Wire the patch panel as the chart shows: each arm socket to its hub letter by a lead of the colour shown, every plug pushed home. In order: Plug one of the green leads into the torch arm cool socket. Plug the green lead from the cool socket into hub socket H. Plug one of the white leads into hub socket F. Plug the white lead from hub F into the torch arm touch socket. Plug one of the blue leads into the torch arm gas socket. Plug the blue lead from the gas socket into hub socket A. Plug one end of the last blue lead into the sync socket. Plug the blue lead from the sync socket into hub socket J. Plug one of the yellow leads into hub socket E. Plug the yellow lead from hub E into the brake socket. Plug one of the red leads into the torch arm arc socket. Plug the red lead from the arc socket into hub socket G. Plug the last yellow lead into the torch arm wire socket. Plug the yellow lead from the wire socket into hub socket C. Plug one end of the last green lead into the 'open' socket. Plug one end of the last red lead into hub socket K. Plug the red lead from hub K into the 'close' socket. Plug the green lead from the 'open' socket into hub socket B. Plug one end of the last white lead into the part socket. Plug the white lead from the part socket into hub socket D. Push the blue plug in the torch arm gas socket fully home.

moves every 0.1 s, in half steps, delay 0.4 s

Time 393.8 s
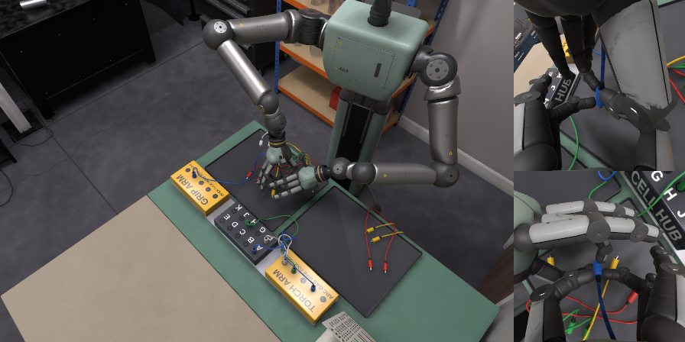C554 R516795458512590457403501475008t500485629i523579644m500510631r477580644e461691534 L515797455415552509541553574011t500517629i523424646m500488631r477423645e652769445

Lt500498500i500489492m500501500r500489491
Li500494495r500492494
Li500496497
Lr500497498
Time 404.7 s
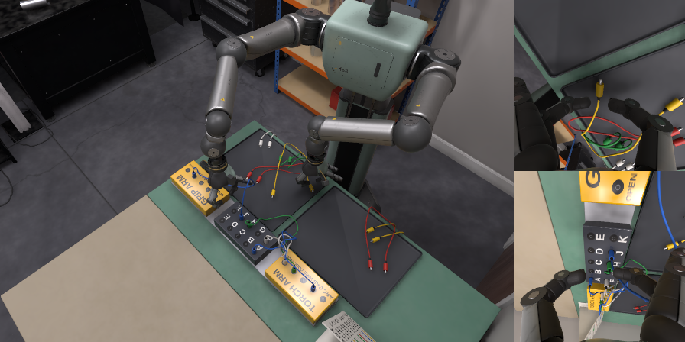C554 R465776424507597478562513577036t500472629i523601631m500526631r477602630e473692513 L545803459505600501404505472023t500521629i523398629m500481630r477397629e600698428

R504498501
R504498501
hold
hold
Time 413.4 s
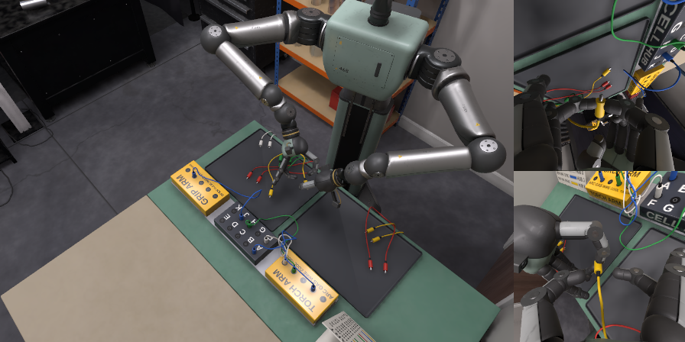C554 R534779447527568432407537499034t500473629i523601631m500525631r477601630e458703540 L536785444441575530422457455007t500514627i523422645m500490630r477422645e651709418

R504502501t500503500m500495500
Rt500504500m500495500
Rt500504500m500495500
Rt500504500m500495500
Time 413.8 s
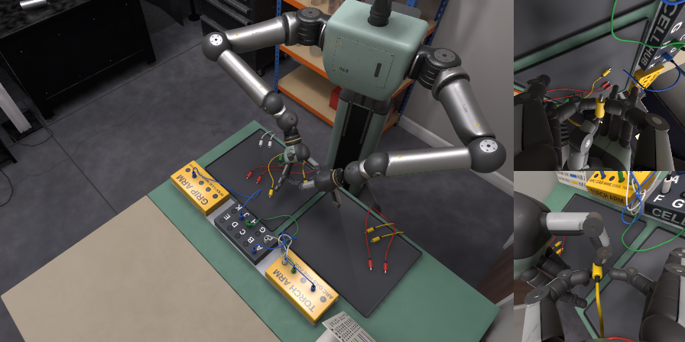C554 R536784445528566430407537498023t500477629i523600631m500518631r477601630e458707538 L536785443441575530422457455007t500514627i523422645m500490630r477422645e651709418

Rt500504500m500495500
Rt500504500m500495500
Rt500503498i500502498m500494497r500501499
Rt500510493i500499501m500484489r500498501
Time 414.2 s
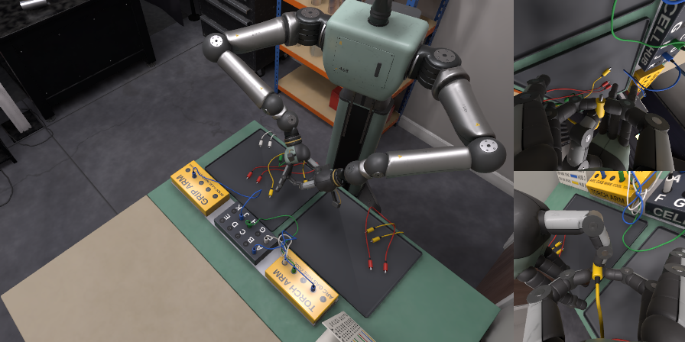C554 R536784445528566430407537498014t500481629i523600631m500513631r477601630e458707538 L536785444441575530422457455007t500514627i523422645m500490630r477422645e651709418

Rt500516488i500496503m500475479r500495504
Rt500517488i500494505m500474479r500494505
Rt500518488i500493505m500472478r500495504
Ri500494505r500496503
Ri500494504
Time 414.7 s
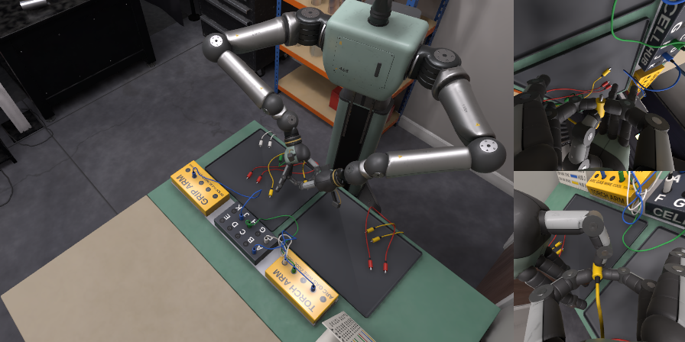C554 R536784445528566430407537498009t500483629i523600632m500510630r477600632e458707538 L536785444441575530422457455007t500514627i523422645m500490629r477422645e651709418

Ri500494504r500497502
hold
R501498504i500496502
hold
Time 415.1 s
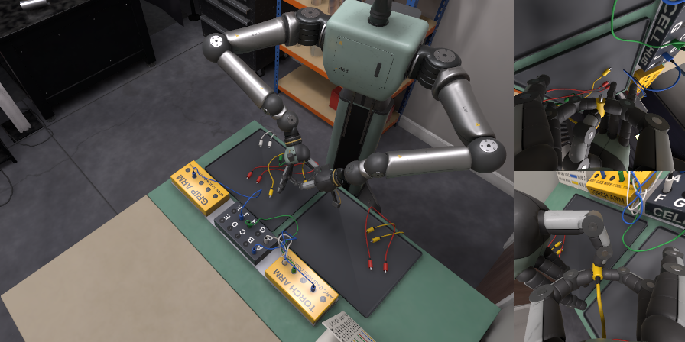C554 R536784445528566430407537498008t500484629i523592638m500510631r477592638e458707538 L536785444441575530422457455007t500514627i523422645m500490629r477422645e651709418

Ri500497501m500472477r500499501
Ri500496502
Rt500518488i500495502r500499500
Ri500513491r500507495
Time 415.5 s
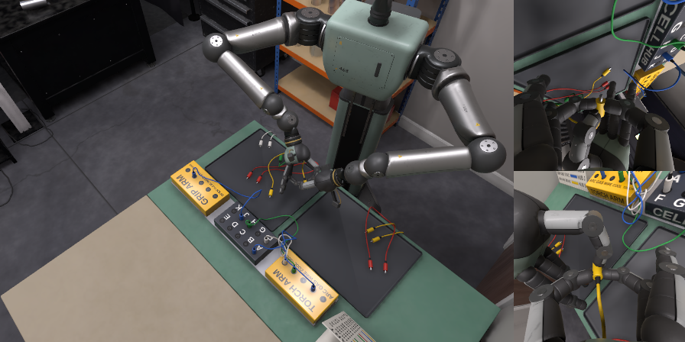C554 R536784445528566430407537498008t500484629i523585642m500510631r477589640e458707538 L536785444441575530422457455007t500514627i523422645m500490629r477422645e651709418

Ri500517489r500507495
Ri500517488
Ri500512491r500507494
Rr500509493
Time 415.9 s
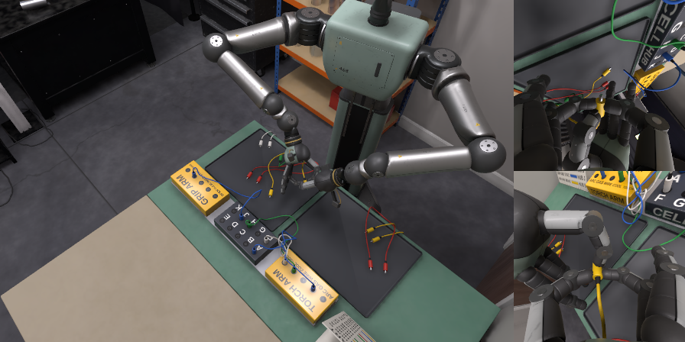C554 R536784445528566430407537498008t500484629i523584642m500510631r477587641e458707538 L536785444441575530422457455007t500514627i523422645m500490630r477422645e651709418

Rr500509492
hold
hold
hold
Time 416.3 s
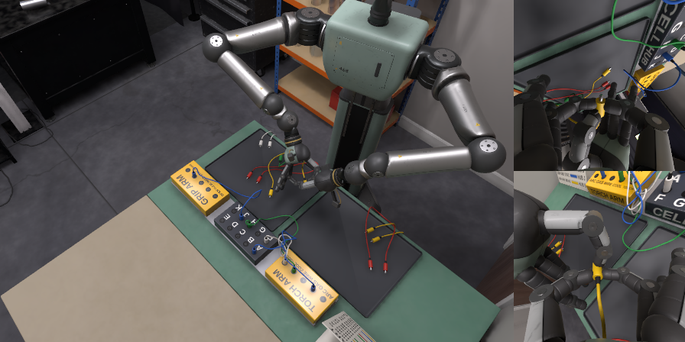C554 R536784445528566430407537498008t500484629i523603628m500510631r477597634e458707538 L536785444441575530422457455007t500514627i523422645m500490630r477422645e651709418

hold
Lt500492495m500514492
Lt500501500m500501500
Lm500501500
Lm500501500
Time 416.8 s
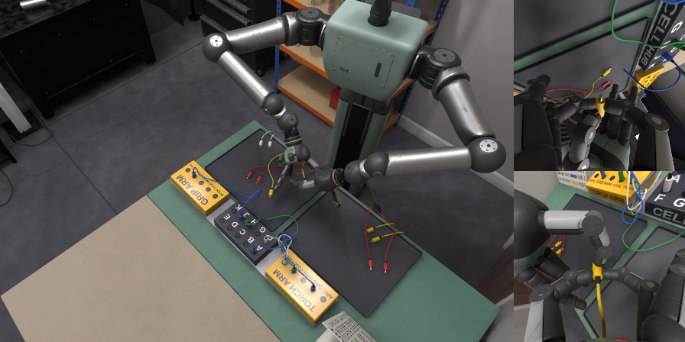C554 R536784445528566430407537498008t500484629i523604628m500510631r477603628e458707538 L536785444441575530422457455007t500515627i523422645m500490630r477422645e651709418

Lt500500499m500500499
Lt500501499
Lt500505500i500498499m500496499r500498499
Lt500508502i500488494m500492500r500488494
Lt500505502i500483491m500492500r500483491
Lt500502501i500486492m500496500r500486492
Lt500499500i500489492m500499500r500488491
L501498502t500499500r500491493
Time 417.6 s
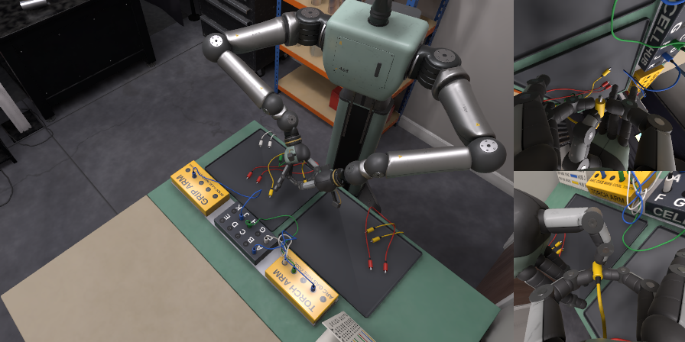C554 R536784445528566430407537498008t500484629i523604628m500510631r477603628e458707539 L536785443441575530422457455018t500520627i523418643m500484630r477419643e651709418

Li500493494r500493494
Li500494494
Li500496496
Li500496496r500497497
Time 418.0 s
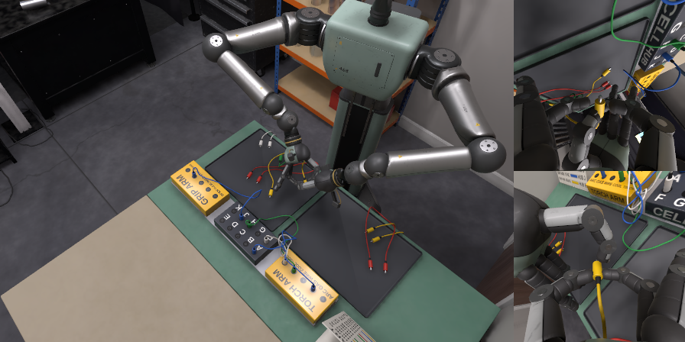C554 R536784445528566430407537498008t500484629i523604628m500510631r477603628e458707539 L536785443441575530422457455024t500521628i523403634m500480630r477401633e651709418

L504496499i500498498r500497497
L512490495
R500494508 L522478487
R498488518 L535466475i500498498r500497498
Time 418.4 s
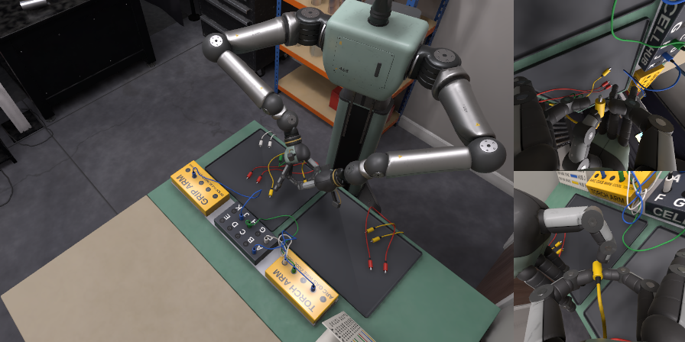C554 R536784445528566430407537498008t500484629i523604628m500510631r477603628e458707539 L536785443441575530422457455023t500521628i523401633m500480630r477401632e651709418

R488482516505508495500e495482513 L532466477
R471480501514522483500e498474508 L516482492r500497497
R454478485522534468500e498472508 L497500503506490493500i500498498e488500497
R438476477530546460500 L481510510517472479500
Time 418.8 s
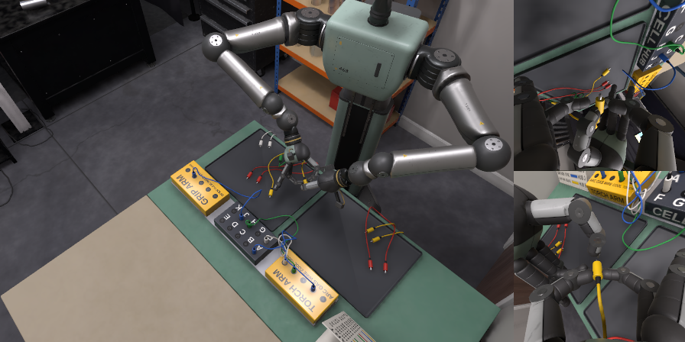C554 R535783447528566430407537498008t500484629i523604628m500510631r477603628e458706540 L540781440441575530422457455023t500521628i523402634m500480630r477400632e656707419

R430470473533552458500 L466510514526454469500i500497497
R432478475535554459500 L460518521532438460500
R432480475533558458500 L456518522533428458500i500495496
R434484476532560460500e502496492 L456518522531424458500e401498501
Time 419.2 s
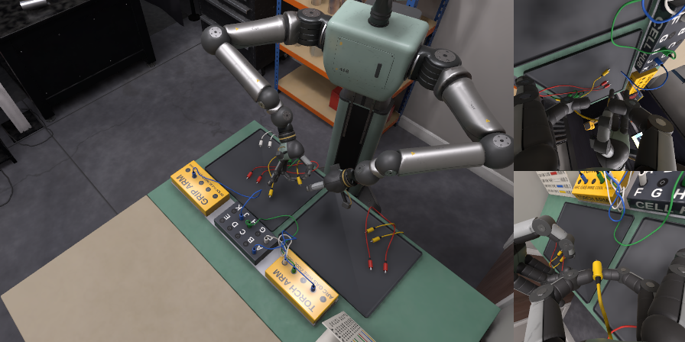C554 R526778444526571434420554527008t500484629i523604628m500510631r477603628e457700543 L540780439443577529424465445023t500521628i523405635m500480630r477398629e655705419

R434486474531560464500e507486479 L458518523528424459500e402498507
R433488472531562466500e511480472 L456518520526420461500i500496496e395502516
R435488472530562468500 L456518520521418464500i500496496
R436490474530564468500 L458518521518418467500
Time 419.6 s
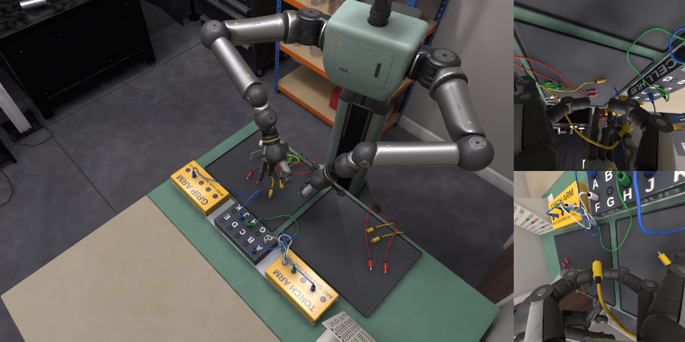C554 R510775439523579443460561568008t500484629i523604628m500510631r477603628e457698543 L531784443455587522458502409023t500521628i523403634m500480630r477398629e636706418

R436492474530566470500 L458520521514416468500i500498498
R434496474527566474500 L456520520512414468500e395506545
R435500472526568475500 L456518522509414471500e395488551
R435502472526568475500 L458520521505414472500i500495496e397472562
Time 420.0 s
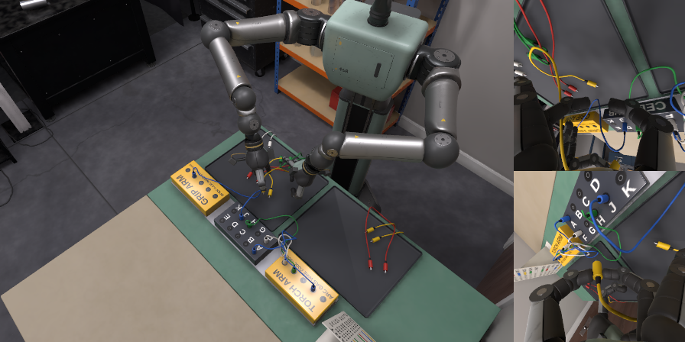C554 R495773433519586453513546588008t500484629i523604628m500510631r477603628e460695537 L521789447470594515522522405023t500521628i523401633m500480630r477397629e614707422

R437502472526568477500 L463522516502420476500e407472564
R435500472525570481500 L470526513498432483500i500496496e424490560
R442518476522564485500 L481534510496452489500i500497497e445506551
R456546479517554490500 L491536504498472493500i500497497e461512536
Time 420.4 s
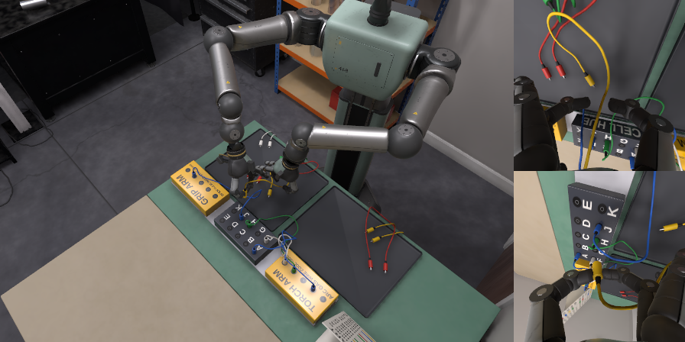C554 R482774427516591461558523578008t500484629i523604628m500510631r477603628e462695530 L513794451484598508573517434023t500521628i523403634m500480630r477397629e597707430

R467570484514540493500 L498528501499486498500e479514520
R478576491509526496500 L501512502
R489566495504516499500
R494548499502510500500 Li500496496
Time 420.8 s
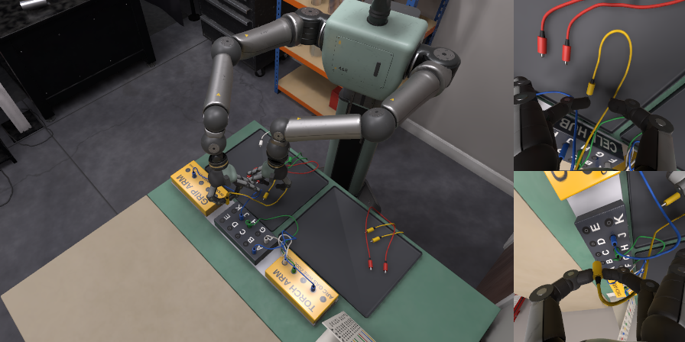C554 R466779421512595472593499538008t500484629i523604628m500510631r477603628e471698514 L506801453495600501597505475023t500521628i523401632m500480630r477397629e579705444

R498526501
R501510502
hold
hold
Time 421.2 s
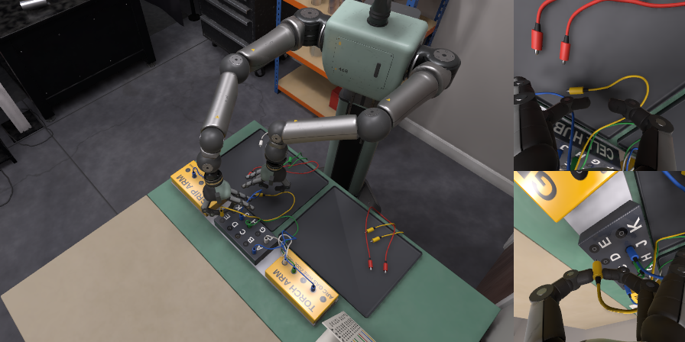C554 R462794419511596476597495524008t500484629i523604628m500510631r477603628e477706507 L506803453495600501597505477023t500521628i523400632m500480630r477397629e579706444

hold
hold
hold
R507496504 L504496501
hold
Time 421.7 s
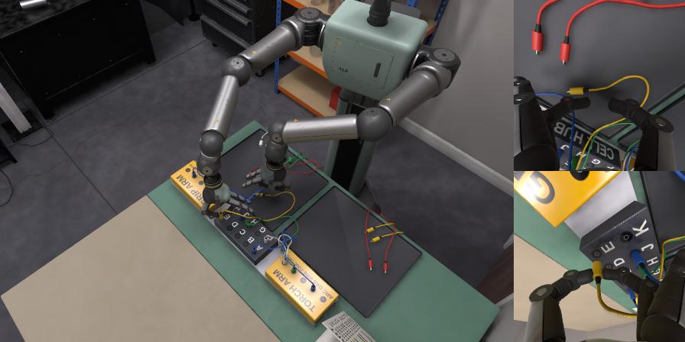C554 R462795419510596475597495524008t500484629i523604628m500510631r477603628e477707507 L506803453495600501597505477023t500521628i523400632m500480630r477397629e579706444

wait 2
R503504505502500499500
R505510505504500499500
R505512503
R505510503
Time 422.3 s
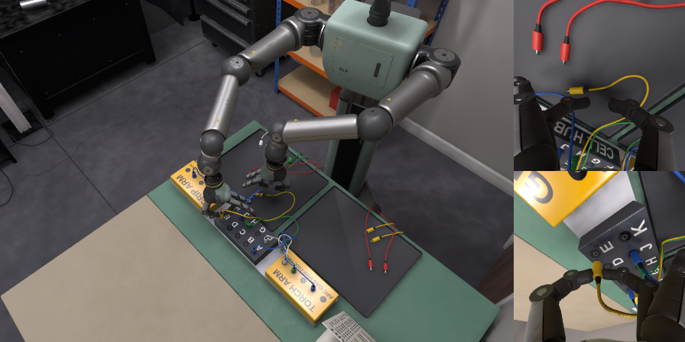C554 R462795419510596475597495524008t500484629i523604628m500510631r477603628e477707507 L506803453495600501597505477023t500521628i523400632m500480630r477397629e579705444

R505510503
R504508501
R504506501
R503504503
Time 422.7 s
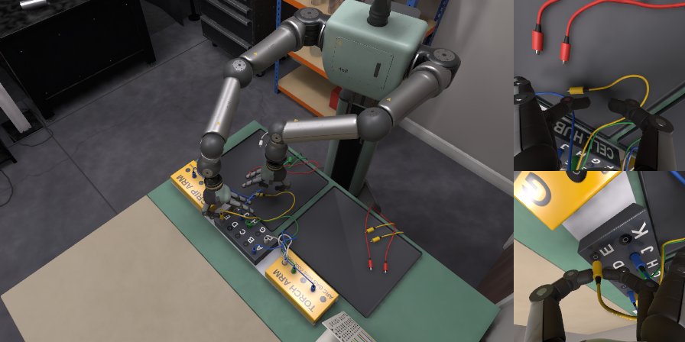C554 R462797420511597477597494523008t500484629i523604628m500510631r477603628e479709505 L506803453495600501597505477023t500521628i523400632m500480630r477397629e579705444

hold
hold
hold
R507510504
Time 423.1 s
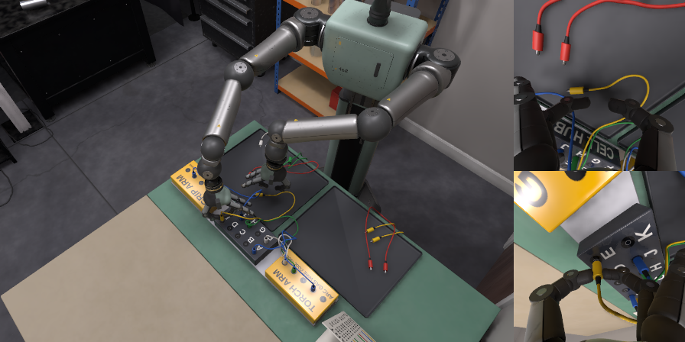C554 R462799419511597477597495523008t500484629i523604628m500510631r477603628e479710504 L506803453495600501597505477023t500521628i523400632m500480630r477397629e579705444

R505516503
R505520505
R507524506
R507524504
hold
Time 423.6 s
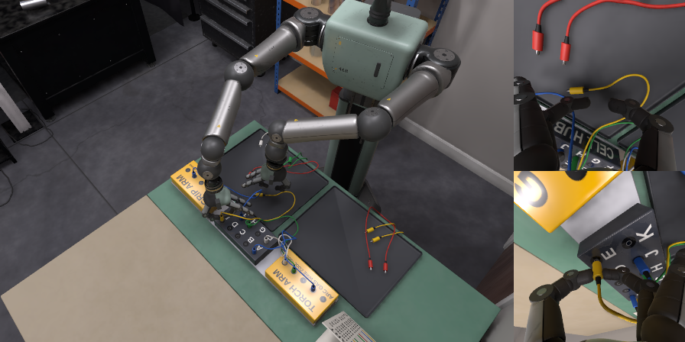C554 R462800419511597477597495523008t500484629i523604628m500510631r477603628e480710504 L506803454495600501597505477023t500521628i523400632m500480630r477397629e579705444

R507504506
R507496506
R507494506
hold
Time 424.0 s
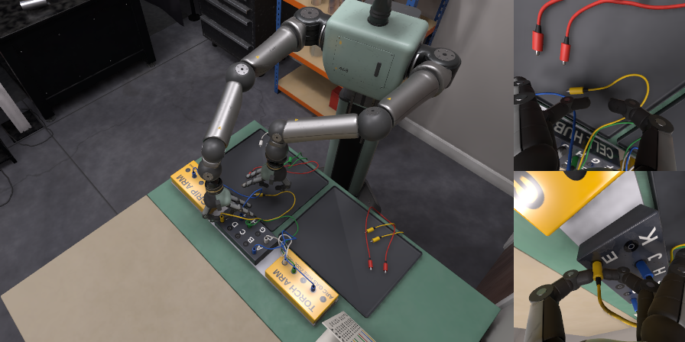C554 R462802419511597477597495523008t500484628i523604628m500510630r477603628e480711504 L506803454495600501597505477023t500521628i523400632m500480630r477397629e578706444

hold
hold
Rt500502500i500499501m500486490r500499501 L501468502500512502500
Rt500498500m500508499 L496442501501528504500
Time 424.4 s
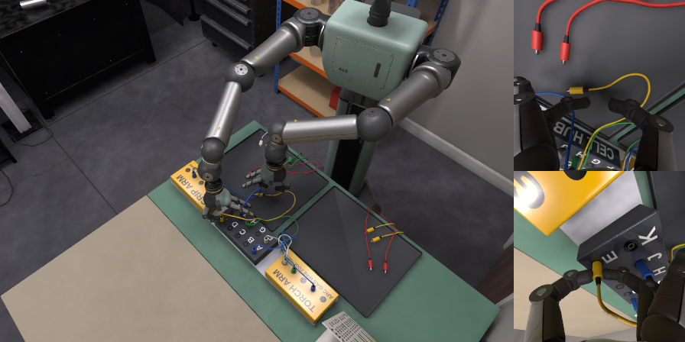C554 R462801419511597477597494523008t500484628i523604628m500510631r477603628e480711504 L506803453495600501597505477023t500521628i523400632m500480630r477397629e579705444

Rt500494500i500499501m500513499 L485446501501548506500
R505498503t500491501m500519499 L479462501498568508500
Rt500488500m500514500 L477470501496574509500
R503498503t500492500m500506501 L475470500495576511500
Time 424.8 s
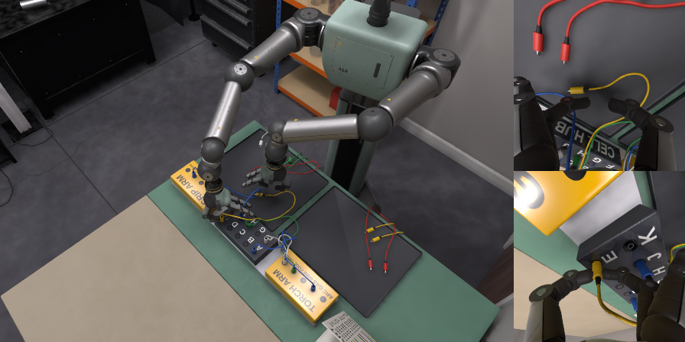C554 R462801419511597477597494523008t500483629i523604628m500509631r477603628e479711504 L505799453494600501595506471023t500521628i523400632m500480630r477397629e580701443

R503492505t500497499 L477472501495576511500e495470511
R502482511m500499501 L477476501495576513500e495472511
R499464520 L479500501493570513500e493488511
R498444526 L481530502491562512500
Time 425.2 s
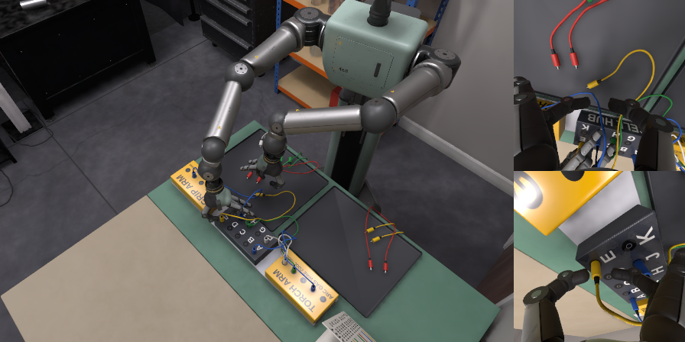C554 R462801420511597477597494523035t500474629i523603629m500527630r477602629e480711504 L500790454489599504569511428023t500521628i523400632m500480630r477397629e579694445

R497422528 L485554503493550511500
R492410533 L492566500496536507500
R475422535 L496556499497524505500
R456444537502500499500 L498536500497516505500
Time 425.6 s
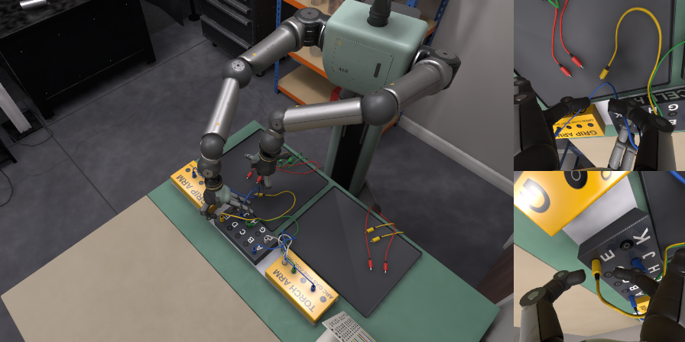C554 R462796422511597477597495523036t500472628i523603629m500526631r477602629e475706509 L495789453483598507520510402023t500521628i523400632m500480630r477397629e578691447

R455462532 L500516500
R465472525
R484488515 L504498501500500500500
R499494506
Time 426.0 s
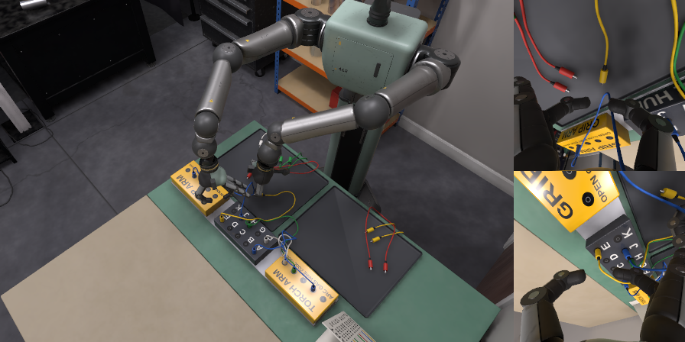C554 R457779429511597477597495523036t500472628i523603629m500526631r477602629e470698517 L492801454480598509494508401023t500521628i523400632m500480630r477397629e575698448

hold
hold
L503526503e494534501
L503552505e492558506
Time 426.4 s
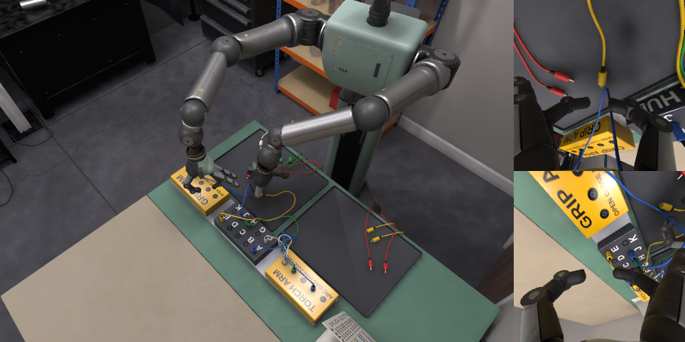C554 R450775433511597478597494523036t500472628i523603629m500526631r477602629e469696518 L492803453480598509491507401023t500521628i523400632m500480630r477397629e575699448

L503552505e489554510
L504536501t500500501
L504528501
L505526503
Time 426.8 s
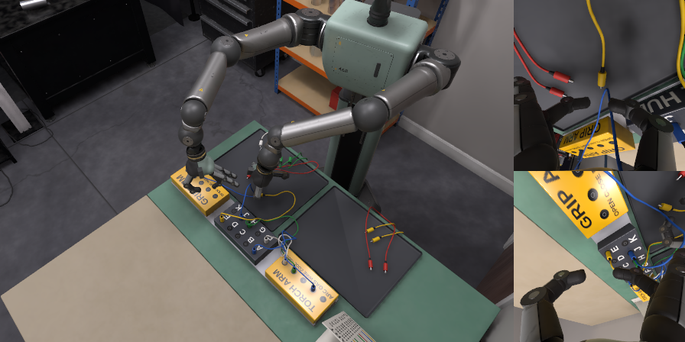C554 R450774433511597478597494523036t500472628i523603629m500526631r477602629e469696518 L492807454480598509491508401023t500521628i523400632m500480630r477397629e575705448

L503514503m500501501
Lt500500502
Lt500500503
Lm500503500
